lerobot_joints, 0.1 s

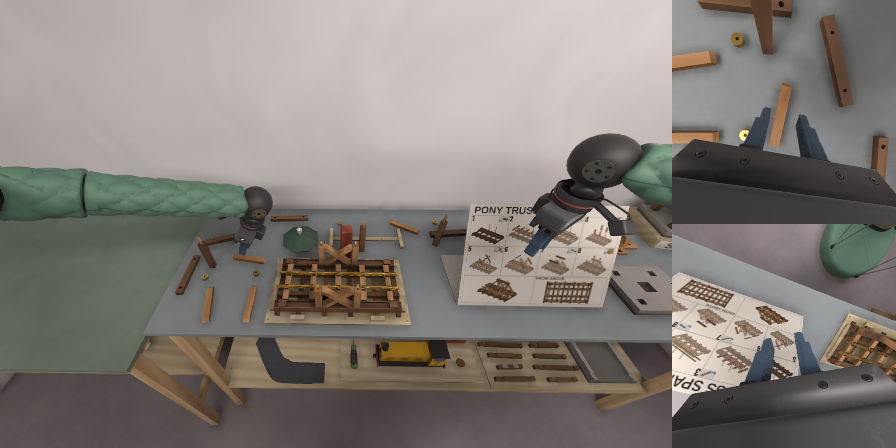R joints 116 82 -119 131 91 -86 16, 542 -428 1162, 0 0 -100, -54 84 0, 30. L joints 87 49 -113 109 67 -86 -32, 714 310 951, 5 37 -93, 99 -15 0, 36. Torso joints 831. Base. Head 1 43. Camera 146 0 1595, 73 2 -69, 3 -100 0
{"right_j1.pos": 116.5, "right_j2.pos": 82.0, "right_j3.pos": -118.9, "right_j4.pos": 131.5, "right_j5.pos": 90.6, "right_j6.pos": -85.7, "right_j7.pos": 15.6, "right_grip.pos": 27, "left_j1.pos": 87.1, "left_j2.pos": 48.5, "left_j3.pos": -112.5, "left_j4.pos": 109.0, "left_j5.pos": 66.5, "left_j6.pos": -85.8, "left_j7.pos": -32.3, "left_grip.pos": 33, "t1.pos": 831.0, "forward.pos": 0.0, "left.pos": 0.0, "turn_left.pos": 0.0, "pan.pos": 1.4, "tilt.pos": 43.0}

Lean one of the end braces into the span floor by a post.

{"right_j1.pos": 116.5, "right_j2.pos": 82.1, "right_j3.pos": -118.9, "right_j4.pos": 131.5, "right_j5.pos": 90.6, "right_j6.pos": -85.7, "right_j7.pos": 15.6, "right_grip.pos": 27, "left_j1.pos": 86.7, "left_j2.pos": 48.5, "left_j3.pos": -112.6, "left_j4.pos": 108.9, "left_j5.pos": 66.1, "left_j6.pos": -85.4, "left_j7.pos": -32.1, "left_grip.pos": 33, "t1.pos": 831.0, "forward.pos": 0.0, "left.pos": 0.0, "turn_left.pos": 0.0, "pan.pos": 1.3, "tilt.pos": 42.9}
